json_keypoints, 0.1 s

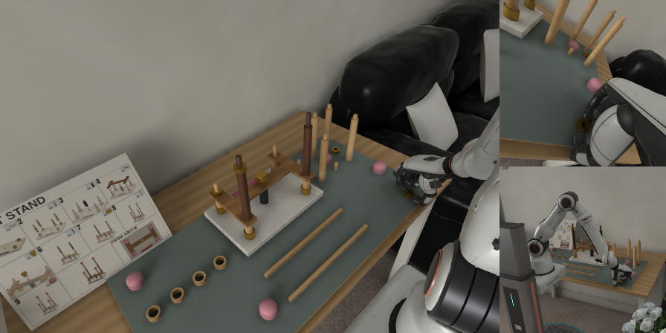R 324 -453 9, 3 -1 -100, 94 -33 3, 12, tips 24 42 154, 25 89 156, 9 62 102, -14 57 91, -30 56 81. Base. Camera 84 351 781, 62 -45 -65, -65 -76 -9
{"arm": {"points": [320.3, -451.3, 129.2, 308.8, -447.8, 8.7, 339.0, -458.3, 9.8], "thumb": [24.3, 41.9, 153.8], "index": [24.9, 88.7, 155.7], "middle": [9.3, 61.6, 101.6], "ring": [-14.2, 57.2, 90.7], "little": [-30.1, 56.3, 81.4]}, "base": [0.0, 0.0, 0.000]}

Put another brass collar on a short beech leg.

{"arm": {"points": [320.8, -451.2, 142.1, 315.0, -449.7, 21.8, 333.8, -456.3, 22.5], "thumb": [25.2, 47.8, 152.9], "index": [25.7, 83.7, 154.3], "middle": [9.3, 61.7, 96.8], "ring": [-14.2, 57.3, 86.8], "little": [-29.2, 57.3, 78.0]}, "base": [0.0, 0.1, 0.000]}
